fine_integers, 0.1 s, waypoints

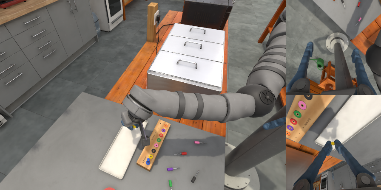R 664 -371 57, -3 -30 -95, 99 -10 0, 8. L 416 0 237, 0 0 -100, -38 -93 0, 124. Camera 804 -82 607, -36 -56 -75, -84 54 0
66388,-37076,5682,21655,19484,-3359,831,41589,-7,23654,30813,-6066,-4,12400

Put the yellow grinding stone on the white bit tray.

66392,-37044,4130,21667,19494,-3357,31,41588,-7,23653,30813,-6063,-6,12400
